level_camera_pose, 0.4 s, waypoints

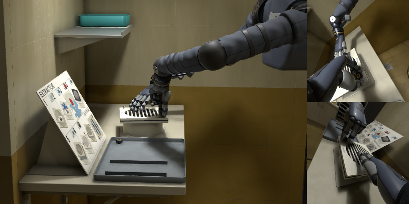R -5 511 2088, -3 98 -20, -54 -19 -82, 29, tips 56 104 74, 27 143 97, 4 153 102, -18 144 98, -40 123 85. L 43 462 1928, 0 100 -1, 9 -1 -100, 16, tips 16 -30 124, 25 -59 126, 6 -63 125, -10 -42 56, -22 -42 51. Camera 563, 0 21 98, 100 -1 0
R499628772497598480446481418029t500500500i500500500m500500500r500500500l500500500 L511616732500600499509499400016t500500500i500500500m500500500r500500500l500500500

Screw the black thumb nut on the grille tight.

R499630773501599483446486417015m499487513r500495506l500500501 L510616732501600499450500414001t499483494i498510497m500508497r500499500
